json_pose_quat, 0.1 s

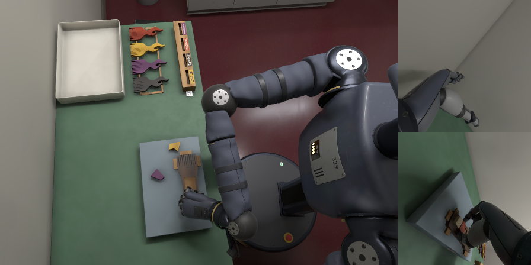R 445 75 55, 8 -58 -81, 99 13 1, 14, tips 14 27 124, 15 67 125, 7 44 63, -10 42 56, -22 42 51. L 509 341 348, 93 -30 -19, -32 -94 -8, 96, tips 15 12 123, 21 -106 124, 4 -106 125, -13 -107 122, -28 -104 102. Base. Camera 477 187 906, -6 -35 -93, -100 -1 7
{"right": {"position": [0.445, 0.075, 0.055], "rotation": [0.233, 0.629, 0.714, -0.201], "gripper": 0.014, "thumb": [0.014, 0.027, 0.124], "index": [0.015, 0.067, 0.125], "middle": [0.007, 0.044, 0.063], "ring": [-0.010, 0.042, 0.056], "little": [-0.022, 0.042, 0.051]}, "left": {"position": [0.509, 0.341, 0.348], "rotation": [0.074, 0.756, -0.151, 0.632], "gripper": 0.096, "thumb": [0.015, 0.012, 0.123], "index": [0.021, -0.106, 0.124], "middle": [0.004, -0.106, 0.125], "ring": [-0.013, -0.107, 0.122], "little": [-0.028, -0.104, 0.102]}, "base": [0.000, 0.000, 0.000]}

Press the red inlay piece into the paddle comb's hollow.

{"right": {"position": [0.445, 0.075, 0.054], "rotation": [0.233, 0.628, 0.715, -0.201], "gripper": 0.018, "thumb": [0.014, 0.024, 0.124], "index": [0.015, 0.071, 0.125], "little": [-0.021, 0.041, 0.052]}}
